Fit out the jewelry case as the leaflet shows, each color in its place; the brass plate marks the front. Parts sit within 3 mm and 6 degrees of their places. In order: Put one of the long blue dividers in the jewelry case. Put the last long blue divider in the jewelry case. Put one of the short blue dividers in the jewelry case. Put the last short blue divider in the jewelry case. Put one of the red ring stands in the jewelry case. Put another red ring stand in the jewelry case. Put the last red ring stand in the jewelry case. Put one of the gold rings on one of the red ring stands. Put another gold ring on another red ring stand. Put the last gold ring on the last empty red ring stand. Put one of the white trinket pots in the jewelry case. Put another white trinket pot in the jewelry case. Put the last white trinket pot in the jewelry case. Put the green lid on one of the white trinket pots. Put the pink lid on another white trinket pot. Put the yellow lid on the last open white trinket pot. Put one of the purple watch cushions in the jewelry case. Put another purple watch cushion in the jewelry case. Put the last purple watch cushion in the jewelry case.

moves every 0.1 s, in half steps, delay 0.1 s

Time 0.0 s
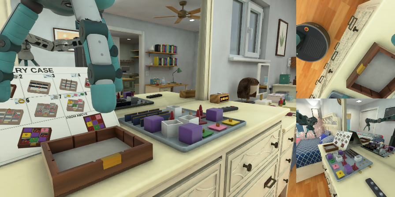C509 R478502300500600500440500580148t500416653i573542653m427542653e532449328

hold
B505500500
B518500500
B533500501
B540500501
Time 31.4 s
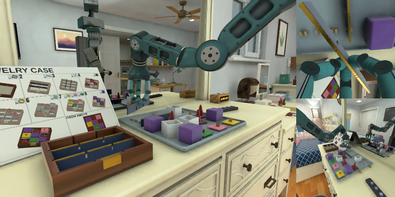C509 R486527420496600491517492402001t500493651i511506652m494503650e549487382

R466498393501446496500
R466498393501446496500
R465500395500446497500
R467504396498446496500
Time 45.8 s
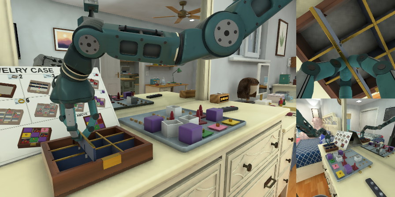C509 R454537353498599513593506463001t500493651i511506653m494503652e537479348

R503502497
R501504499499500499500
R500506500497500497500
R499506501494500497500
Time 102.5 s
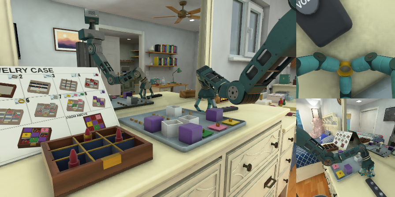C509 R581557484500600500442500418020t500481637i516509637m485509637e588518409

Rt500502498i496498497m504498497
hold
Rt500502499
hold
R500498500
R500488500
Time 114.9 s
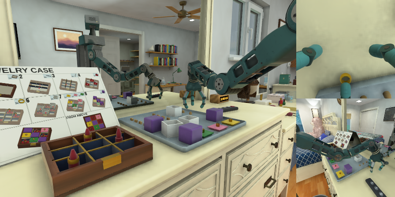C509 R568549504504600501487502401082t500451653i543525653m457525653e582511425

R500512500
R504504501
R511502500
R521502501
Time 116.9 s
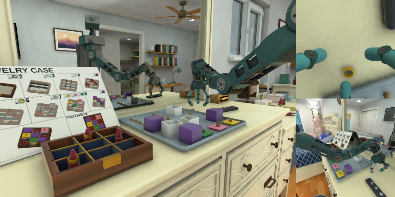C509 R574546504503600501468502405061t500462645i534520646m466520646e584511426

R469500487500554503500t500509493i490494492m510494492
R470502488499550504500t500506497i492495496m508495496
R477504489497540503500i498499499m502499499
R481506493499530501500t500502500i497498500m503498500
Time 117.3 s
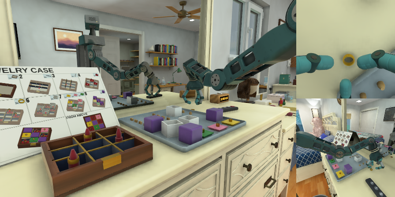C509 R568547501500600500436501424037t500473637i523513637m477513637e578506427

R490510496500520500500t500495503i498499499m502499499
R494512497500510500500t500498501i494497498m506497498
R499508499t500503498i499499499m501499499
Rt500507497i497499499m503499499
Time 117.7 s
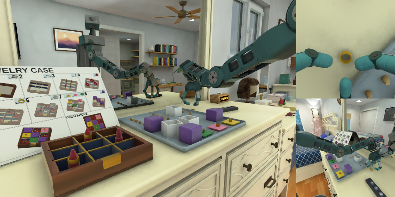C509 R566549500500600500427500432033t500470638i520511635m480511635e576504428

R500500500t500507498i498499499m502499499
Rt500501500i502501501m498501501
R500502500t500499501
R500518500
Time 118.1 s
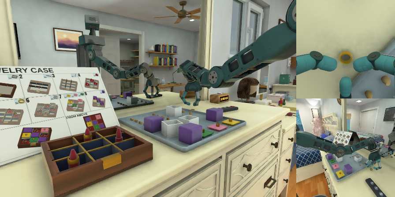C509 R566549501500600500427500432029t500477636i519511635m481511635e576504428

R500536500
R500542500
R500536500t500504500i498499500m502499500
R500524500t500506500i496498500m504498500
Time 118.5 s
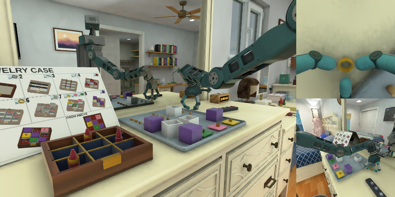C509 R566556501500600500427500432032t500476636i521512636m479512636e576505427

R500514500
Rt500504500i496498500m504498500
Ri496498501m504498501
Rt500503501m504498501
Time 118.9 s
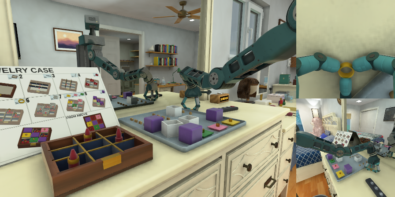C509 R566558501500600500427500432021t500482636i517510636m483510636e576505427

Rt500499499i499499499m501499499
Rt500501498i497498497m503498497
hold
hold
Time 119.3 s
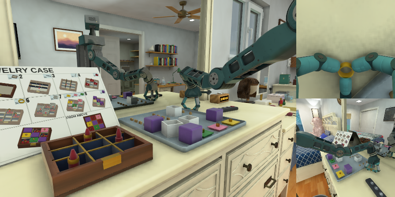C509 R566558501500600500427500432020t500482635i516509635m484509635e576505427

R500502500
R500498500
R499488499
R499474499
R493454496
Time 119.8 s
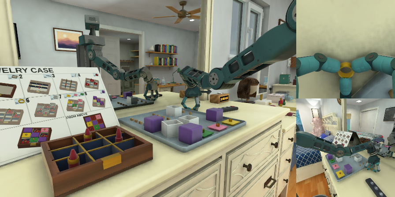C509 R566556501500600500427500432020t500482635i516509635m484509635e576505427

R483436492500496500500
R457428481500488500500
R433430466500480500500
R408440451499474499500
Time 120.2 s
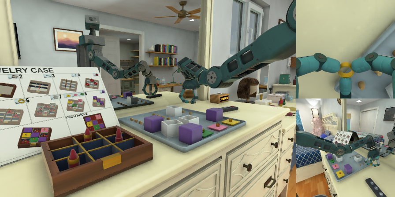C509 R560543498500600500431500428020t500482635i516509635m484509635e574504427

R398454441499472499500
R392466433499468501500
R395474427499468501500i498498499
R398480422500466500500i498498499
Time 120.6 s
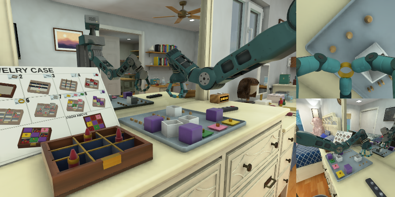C509 R538534485500600500448500415020t500482635i516509635m484509635e563505421

R402484417500466500500i498498499m502498499
R405490412497466500500i497498499m502498499
R409492407497466500500m502498499
R416494403499466501500i497497498m502498498
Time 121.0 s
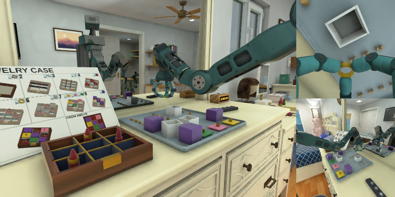C509 R518531467500600500470500405020t500482635i516509636m484509636e553508411

R420498399500466500500i498497498m502498498
R424500394500466500500i498497498m502498498
R428500393499466501500i498497498m502498498
R435500388499466501500i498497499m502498499
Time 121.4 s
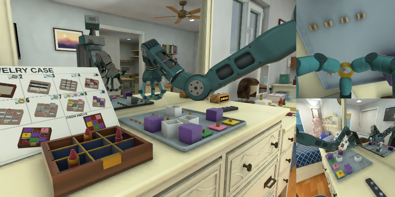C509 R500531443500600500497500400020t500482635i516509636m484509635e544512396

R439500387499464499500i498497498m502498499
R444502382499464499500i498497498m502497499
R451504381499464501500i498497498m502497499
R456504378499464501500i498497499m502497499
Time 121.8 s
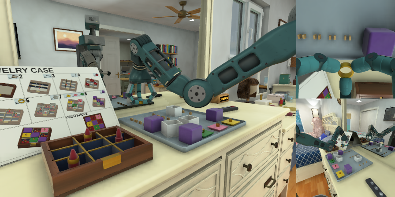C509 R489531422501600500520500402020t500482635i516509635m484509635e540514386

R459504378499466501500i498497498m502497498
R463506376500466500500i498497498m502497498
R467508375500464500500i498497498m502497498
R473510380499466499500i498497499m502497499
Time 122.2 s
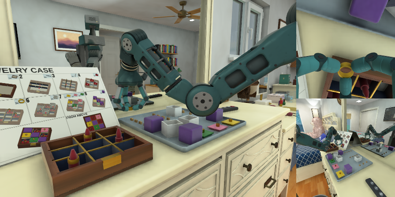C509 R481532396500600501544501410020t500482635i516509635m484509635e538517372

R478510390497470500500i498497499m502497499
R484514410497474500500i498497498m502497498
R489516431499480501500i498497498m502497498
R495518456500488500500i498497498m502497498
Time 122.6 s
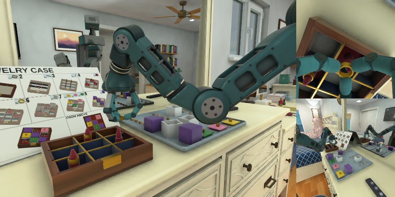C509 R477535374500600500562500421020t500482635i516509635m484509636e538519360

R497516477500494500500i498497498m502497498
R500510494i498497498m502497498
Ri498497498m502497498
Ri498497499m502497499
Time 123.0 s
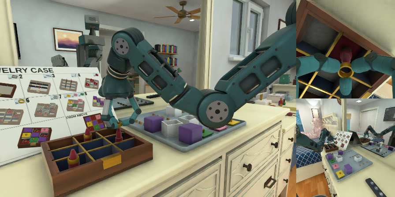C509 R476537370500600500565500424020t500482635i516509635m484509635e539521357

R500500500i498497499m502497499
Ri498497499m502497499
R500504500i498497498m502497498
R501510501i498497498m502497498
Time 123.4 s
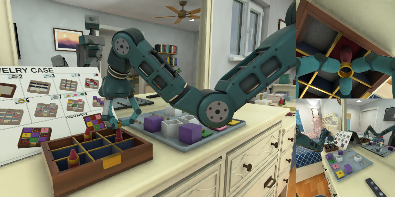C509 R476537370500600500565500424020t500482635i516509636m484509636e539521357

R503514500i498497498m502497498
R500516500i498497498m502497498
R500520500i498497498m502497498
R500522500i498497498m502497498
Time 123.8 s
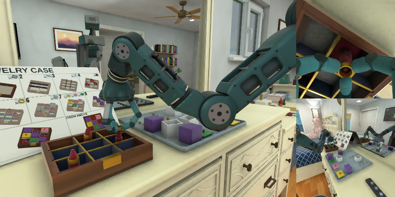C509 R476541370500600500565500424020t500482635i516509635m484509635e540522357

R500522500i498497498m502497498
R500520500i499497499m502497499
R500516500i499497499m502497499
R500512500i498497499m502497499
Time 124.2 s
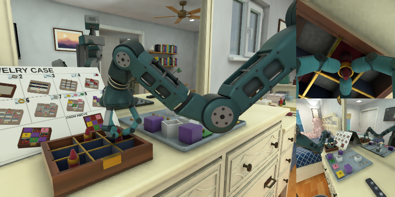C509 R476545370500600500565500424020t500482635i516509635m484509636e542524357

Ri498497498m502497498
Ri498497498m502497498
Ri498497498m502497498
Ri499497498m501497498
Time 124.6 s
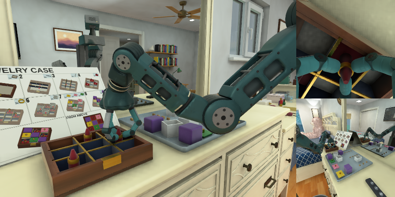C509 R476546370500600500565500424020t500482635i516509635m484509636e543525357

Ri499498499m501498499
R501498501t500501500i500499500m500499500
R501496501t500499500i501500500m500500501
R500496500t500498500m499501500
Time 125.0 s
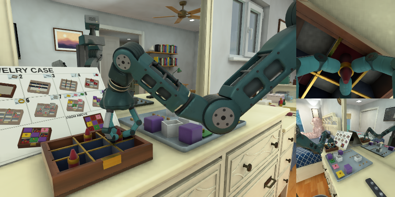C509 R476546370500600500565500424020t500482636i516509636m484509636e543525357

R500492500t500497500i502501500m498501500
R500484500t500497500i502501500m498501499
R500472500t500496500i503502500m497502500
R500454506i503501500
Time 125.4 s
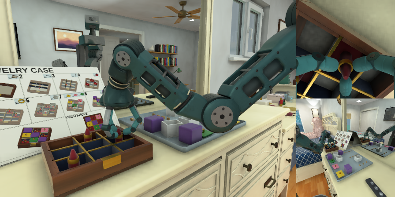C509 R476543370500600500565500424026t500479636i518511636m482511636e542524357

R497440514t500498501i502501501
R494444530500502500500
R492460543500504500500
R491482553499506499500
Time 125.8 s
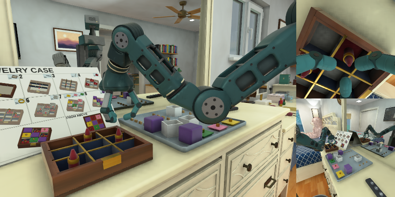C509 R475533374500600500564500423031t500476637i520512636m480512636e537519358

R490496557500506500500
R492506543500504500500
R496508524
R499506510
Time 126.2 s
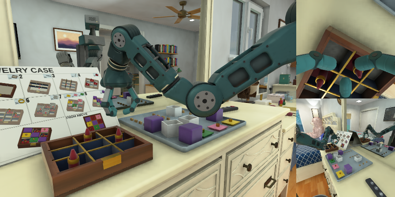C509 R474532384500600500562499421031t500476637i521512636m480512636e535516364

hold
hold
Rm499501501
Rt500493506i506504506m493504507
Rt500478515i522513516m478513516
